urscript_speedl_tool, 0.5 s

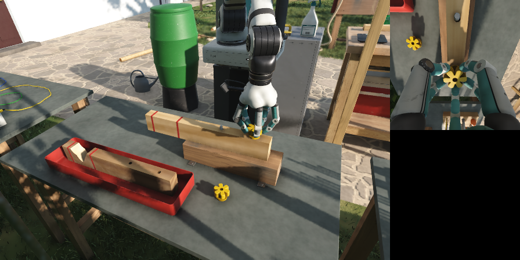R 158 412 605, 0 100 1, 98 0 18, 38, tips 0 -30 146, 28 -10 146, 16 22 146, -14 20 146, -27 -8 146. Base. Camera 584, -3 56 83, 100 6 0

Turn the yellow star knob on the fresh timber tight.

speedl(in_tool([-0.001, -0.001, 0.001, -0.01, -0.01, 1.92]), a=5)
rq_move(222)
set_thumb([0.000, 0.014, -0.009])
set_index([-0.018, 0.008, -0.014])
set_middle([-0.007, -0.014, -0.008])
set_ring([0.009, -0.014, -0.011])
set_little([0.017, 0.003, -0.013])
set_base([0.000, 0.000, 0.000])
